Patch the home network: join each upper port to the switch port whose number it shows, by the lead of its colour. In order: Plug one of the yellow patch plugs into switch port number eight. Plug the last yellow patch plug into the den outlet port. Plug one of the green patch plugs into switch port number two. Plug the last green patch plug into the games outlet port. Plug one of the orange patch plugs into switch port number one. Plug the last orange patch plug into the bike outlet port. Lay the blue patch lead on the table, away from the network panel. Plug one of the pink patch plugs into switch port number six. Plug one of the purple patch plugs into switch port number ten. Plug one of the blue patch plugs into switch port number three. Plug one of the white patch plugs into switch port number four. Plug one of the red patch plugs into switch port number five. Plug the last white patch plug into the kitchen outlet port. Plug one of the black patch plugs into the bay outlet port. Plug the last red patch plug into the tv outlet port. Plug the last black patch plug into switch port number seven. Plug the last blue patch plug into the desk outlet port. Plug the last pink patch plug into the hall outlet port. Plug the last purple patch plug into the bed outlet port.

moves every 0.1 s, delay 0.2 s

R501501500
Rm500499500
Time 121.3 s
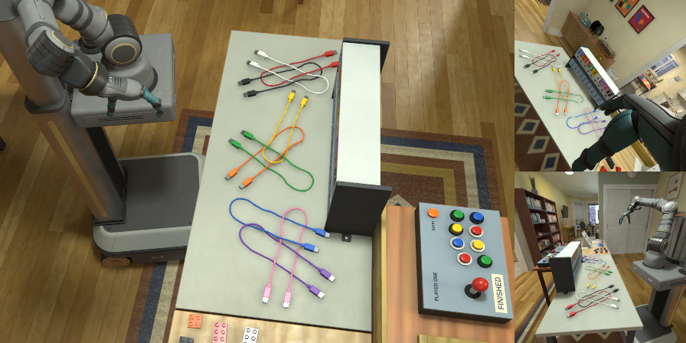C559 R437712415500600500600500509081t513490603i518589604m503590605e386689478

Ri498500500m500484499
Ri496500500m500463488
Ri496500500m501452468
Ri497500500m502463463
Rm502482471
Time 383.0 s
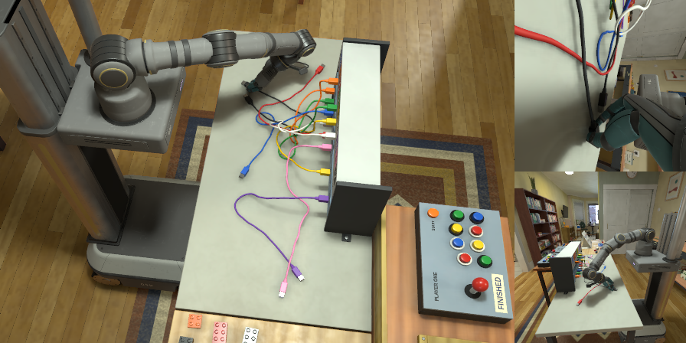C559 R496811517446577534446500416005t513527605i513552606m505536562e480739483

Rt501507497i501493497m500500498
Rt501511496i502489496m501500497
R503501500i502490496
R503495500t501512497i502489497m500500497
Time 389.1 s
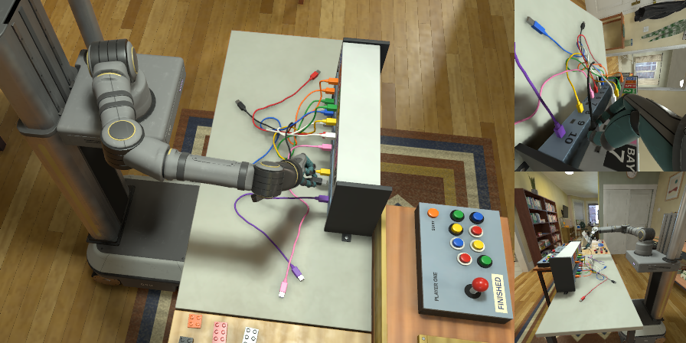C559 R535769407560580493512500599003t513528604i513551606m505538553e434727404

hold
R505501499
R508501499
R511501499
R512501498
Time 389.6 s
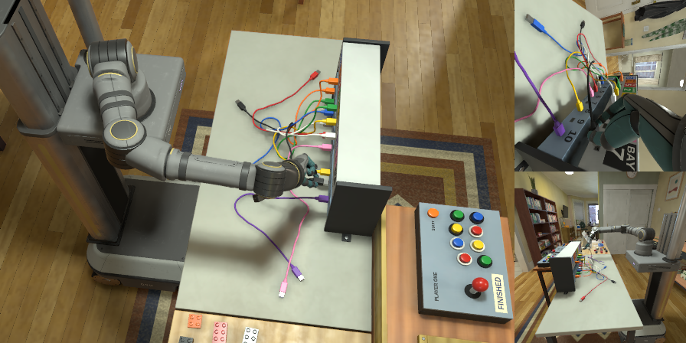C559 R535769407560580493512500599003t513528604i513551606m505538553e435727404

R511501499
R510501498
hold
R506501498
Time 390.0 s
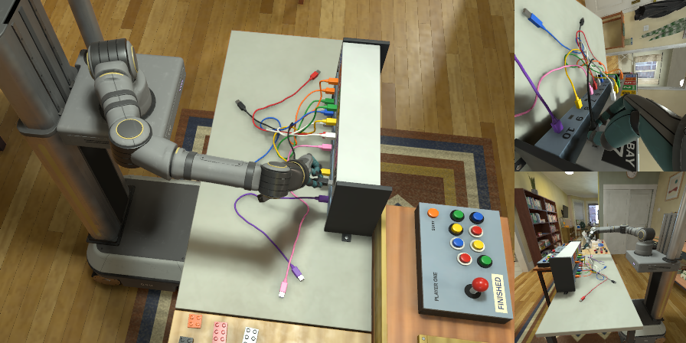C559 R538769407560580493512500599003t514528604i513551606m505538553e438727405

Rt498509497
hold
hold
Rt499513496i503485494
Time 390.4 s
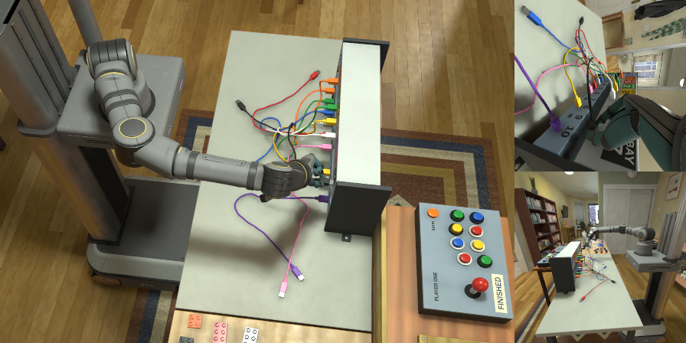C559 R539769407560580493512500599003t514528604i513551606m505538553e439727405

R505502497500499500500t500523491i505475488m500500501
R506502495500497500500t501531485i506468481
R508502495t501531484i506468481
R509501495500496500500t502531484
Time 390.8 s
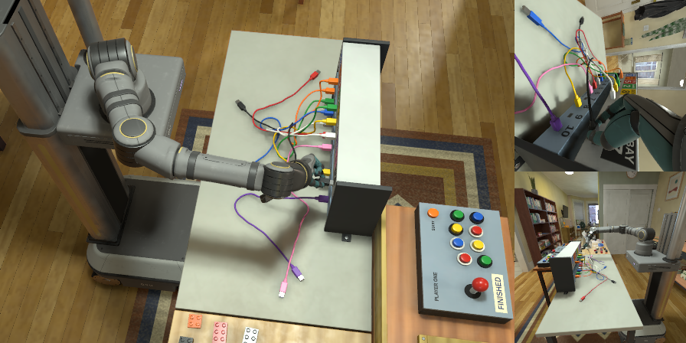C559 R539769407560580493511500599002t514529604i513550605m505538553e440728405

R510501495500497500500m500500499
R512501495500496500500
R513502494
R514502494500497499500
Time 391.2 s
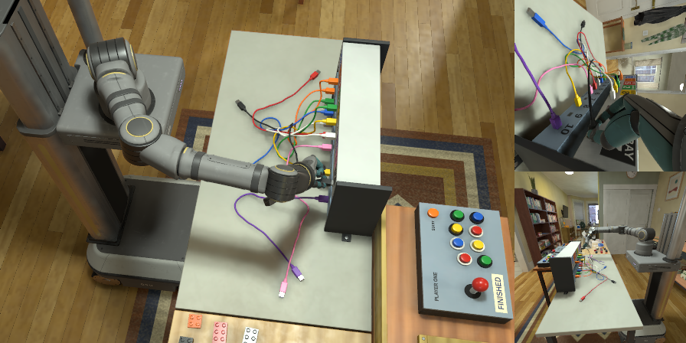C559 R540769406560580496507500600002t515530604i514550605m505538553e443729407

R515502494500498499500t502531483
R514501494
R515501494
R516502494
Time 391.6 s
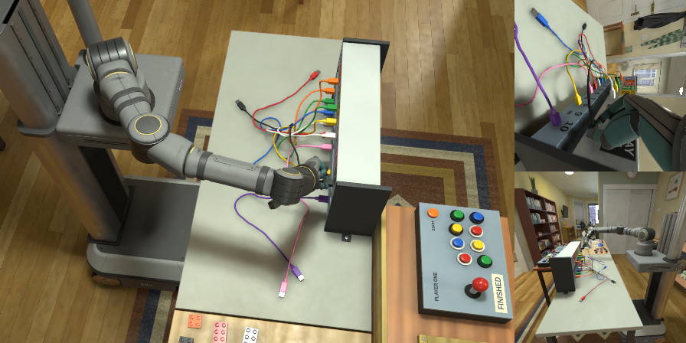C559 R542769405560580498503500600001t518531603i514551606m505538553e447729409

R515502494
hold
hold
Rt497528485
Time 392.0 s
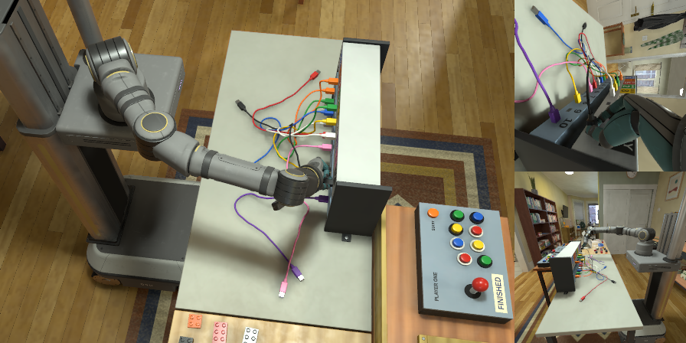C559 R544768405560580499503500600000t521532603i514552606m505538553e450730410

hold
hold
R505503496t497515494i502481493
R501503497t499500500i500499500
R500503497t500499500i500501500
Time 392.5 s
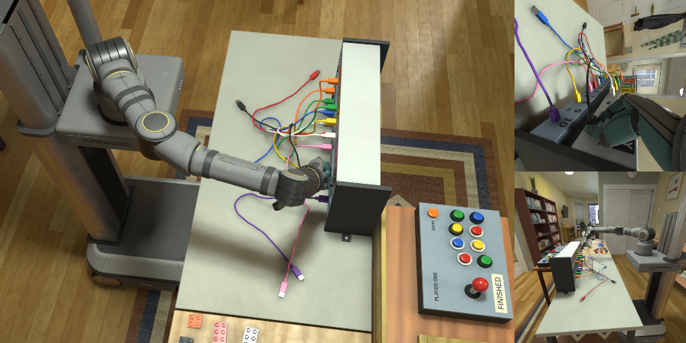C559 R544768405560580498503500600000t521533603i513553606m506538553e450730410

R500502498500500500500t500498500i501501500
Rt500498500i501501500
R500500498t500497500
R499497498t497490501i500506499m500499504
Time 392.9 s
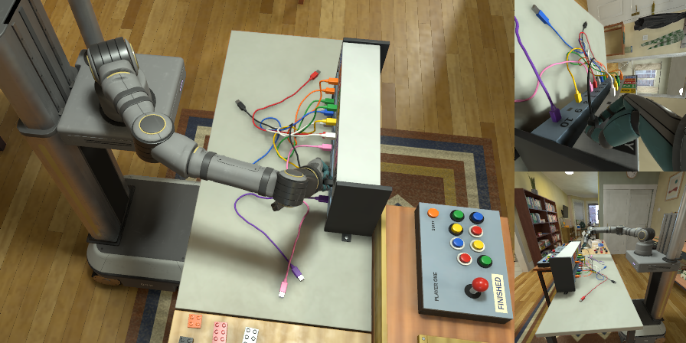C559 R543769405560580498503500600004t521530603i513556606m505538553e448729409

R496493499t495490501m500499506
R489487502500502501500t494492501i499504499m500498506
R482482508500504502500t495496501i499500500m500500505
R474482519500511505500t496498501m500500504
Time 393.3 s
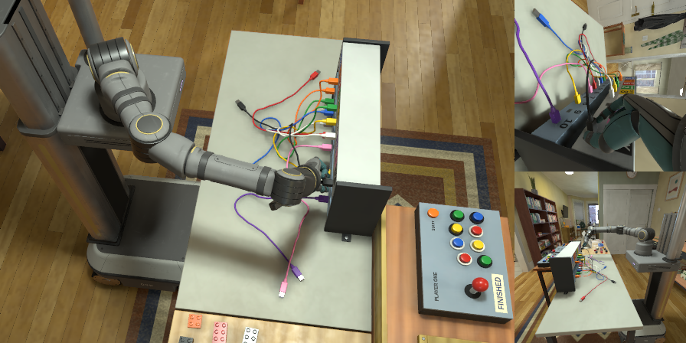C559 R541767405560580498504500600015t517521604i513561605m505536558e445728408

R469487531501517508500e438467487
R468494543502523511500
R472500551504526513500
R482502555506529514500
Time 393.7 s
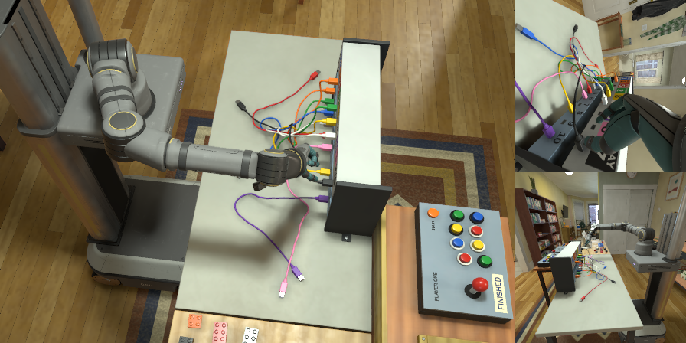C559 R532761412553584489520501598016t513519605i513560606m506536561e431719404

R491504556507530515500
R500504554508531514500m500500501
R505504553509531513500
R507503552510531512500
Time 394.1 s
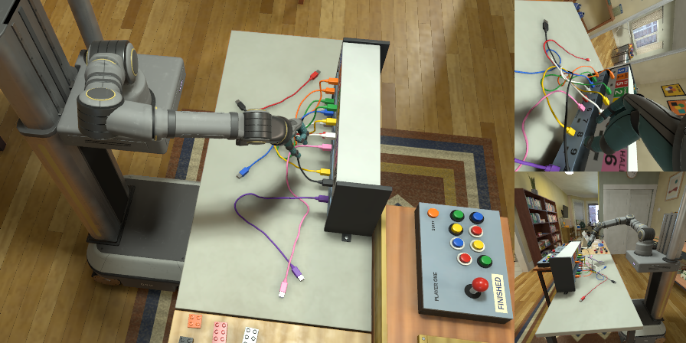C559 R526762429534592480550501587016t513519605i513560606m506536562e427702410

R508503552511531512500
R509502551512531511500
R509502550513531509500
R509502549513531508500
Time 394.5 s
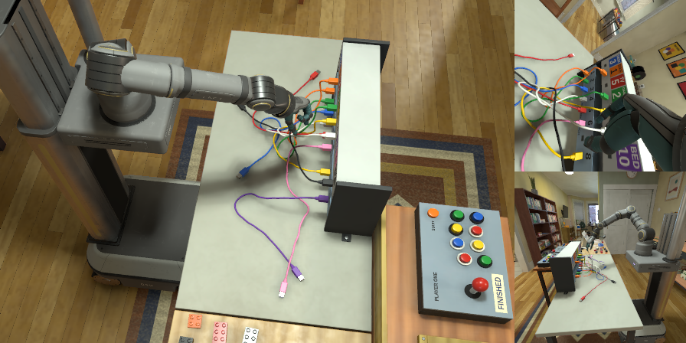C559 R528763446515597482576501565016t513519605i513560606m506536562e435686424

R509502549514531507500
R509502550515532506500
R508502550515532504500
R507501550515532503500
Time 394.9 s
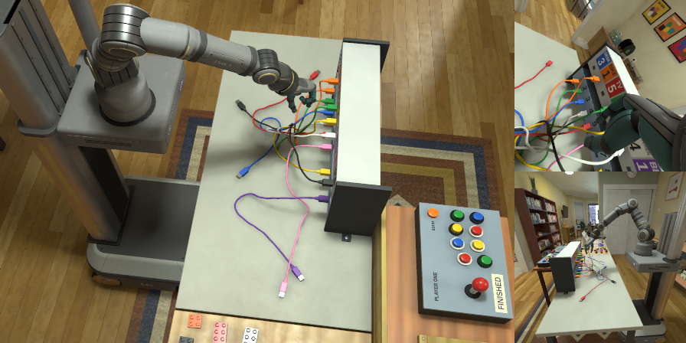C559 R529763462502600494593501536016t513519605i513560606m506536562e442678441

R507501549515531502500
R506501549515531500500
R506501549515531499500
R506501550516532497500
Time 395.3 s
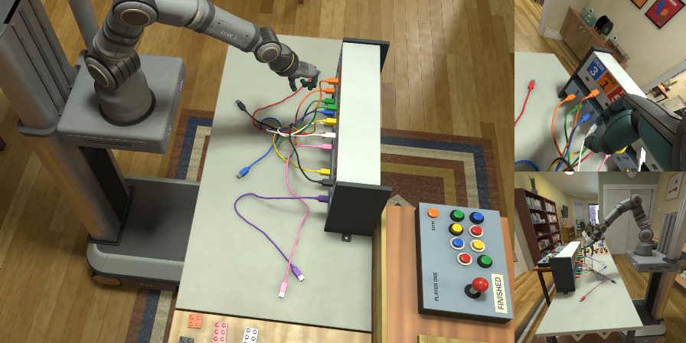C559 R531764478499600509600501502016t513519605i513560606m506536562e445674458

R506501550516532496500e487495549
R505502550515532495500
R505504549515531494500
R505508549514531493500
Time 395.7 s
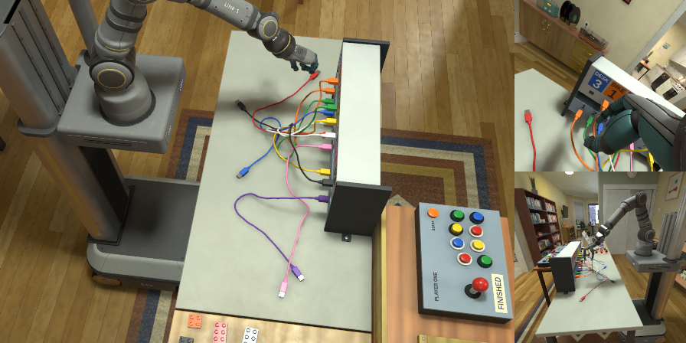C559 R532765495508597525595501468016t513519605i513560606m506536562e445674474

R505514547513529492500
R504526539510524493500
R504539529507517494500
R503553517504511496500
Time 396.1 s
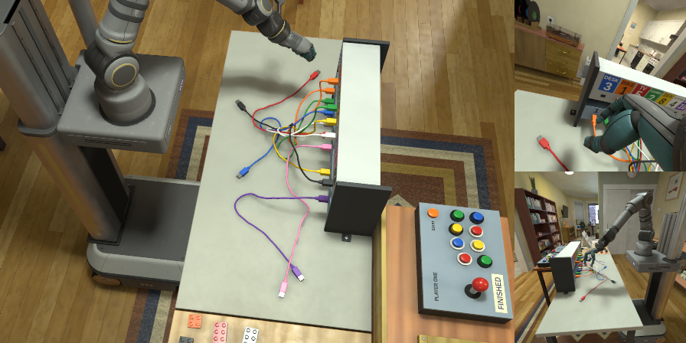C559 R533769510524591533580501440016t513519605i513560606m506536562e445678489

R502563508e494541562
R502561503e479556575
R502551501e469562572
R503532502e468550553
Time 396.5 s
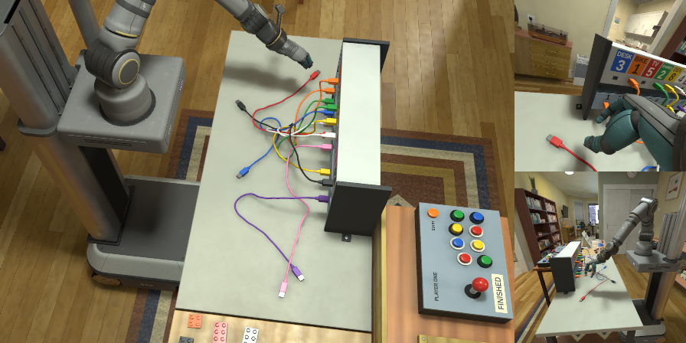C559 R533787514530589533574500433016t513519605i513560606m506536562e447692508

R503518502e475532532
Re481516517
R503505500
hold
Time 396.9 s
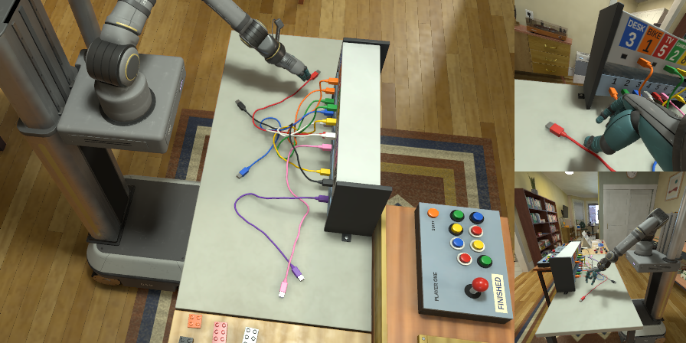C559 R534796514531589533574500432016t513519605i513560606m506536562e442705521

hold
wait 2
R507501506t500503499i500497499
R512500513t500508498i501493498m500501499e508484487
R521498523t500502500i500498500m500501500e520481478
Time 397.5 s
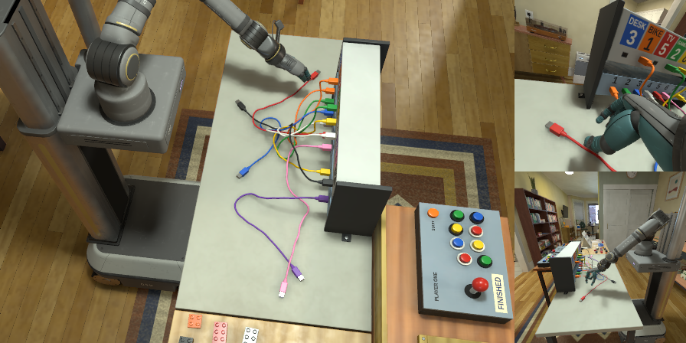C559 R534796514531589533574500432016t513519605i513560606m506536562e443706520

R527496529t500505499i500496499m500500499e524484475
R528497530t501507499i501493499m500500497e523492479
R526501527t500498500i500500501m500500501
R518508518
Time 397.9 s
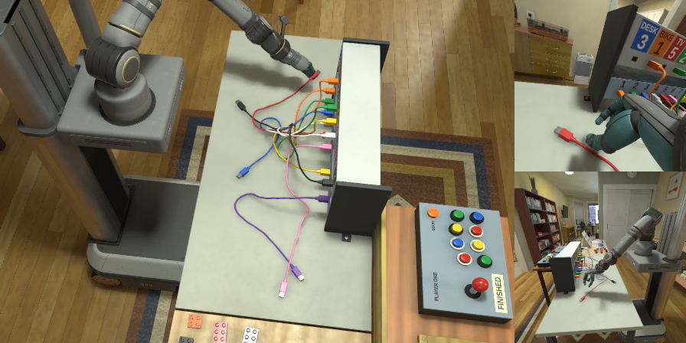C559 R540795521531589533574500432009t513524604i513556605m506537562e453702512

R511515510m500500502
R506520504
R503523502
R503524501
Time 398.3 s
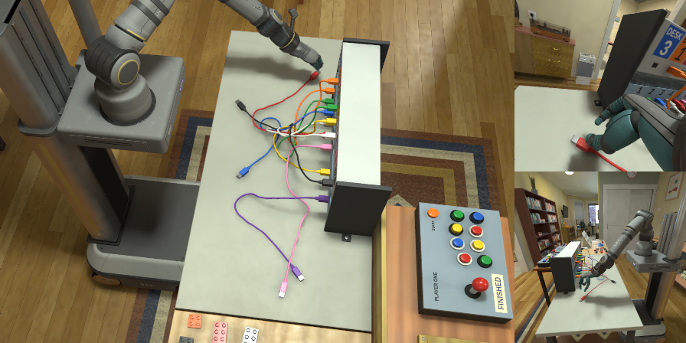C559 R545798526531589533574500432011t513522604i513556606m506537562e457706511

R502524500
R502524500
R502523501
R502520500e488514515
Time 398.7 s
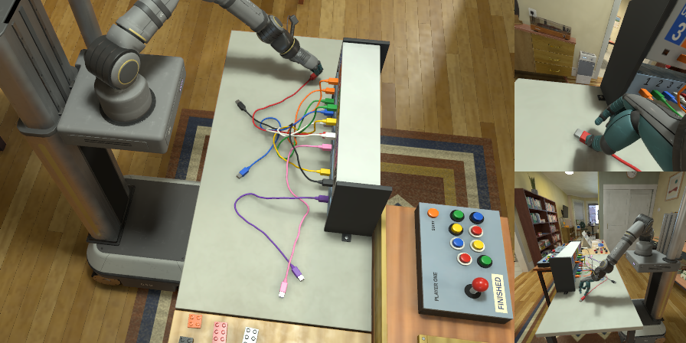C559 R545805527531589533574500432012t513522604i513556606m506537562e458712514

R502516500e487511514
R502511500
hold
hold
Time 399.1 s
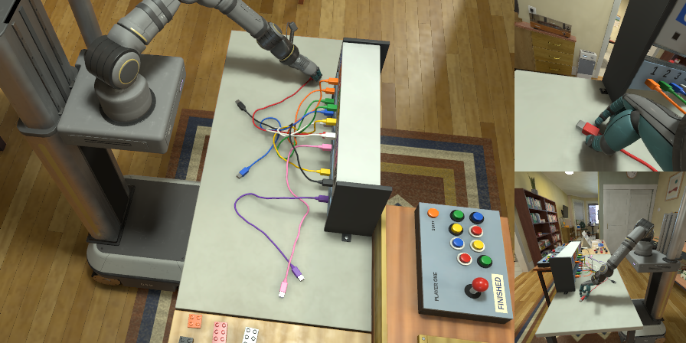C559 R545811527531589533574500432012t513522604i513556606m506537562e457717516

Rt500502501i500496500
Rt500504501i500493500
hold
Rt500506500i501492500
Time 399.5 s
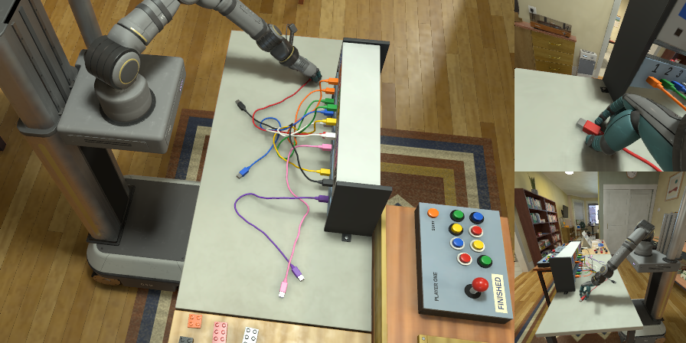C559 R545811527531589533574500432011t513522604i513555606m506537562e457717516

Rt500507499i501493499
Rt500504499i501496499
Rt500508498i501493497m500500499
Rt500512496i501490496m500500497
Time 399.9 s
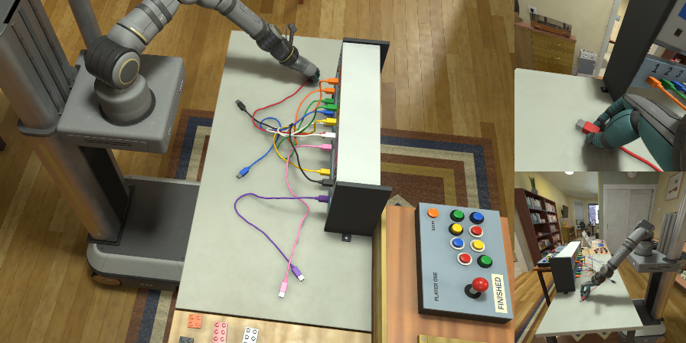C559 R545811527531589534574500432005t513525605i513549606m506537562e457717516

R502502500t501514495i502488495
R502495500t501513496m500500497
R502487500t500513496m500500497
R502481500t500509498i501491497
